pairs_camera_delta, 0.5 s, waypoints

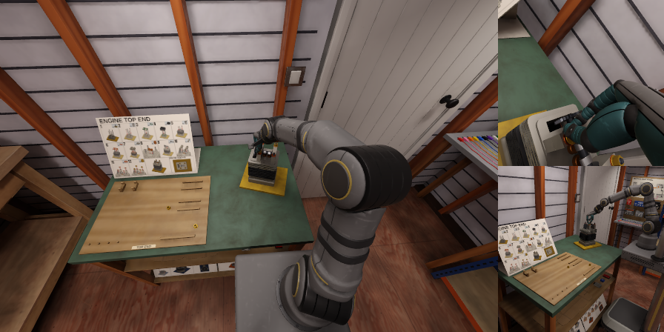R 38 -66 737, 0 65 76, -29 -73 62, 0, tips 19 36 103, 14 46 105, 5 37 59. Base. Camera 746, 0 -65 -76

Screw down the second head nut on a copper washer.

position x=+4 y=+0 z=+0 rotation rx=+0.0 ry=+0.2 rz=+0.0 grip=+4 thumb thumb_x=-17 thumb_y=-7 thumb_z=+2 index index_x=+9 index_y=+3 index_z=+0 middle middle_x=+0 middle_y=+0 middle_z=-1 | base forward=+0 left=+0 turn_left=+0.0
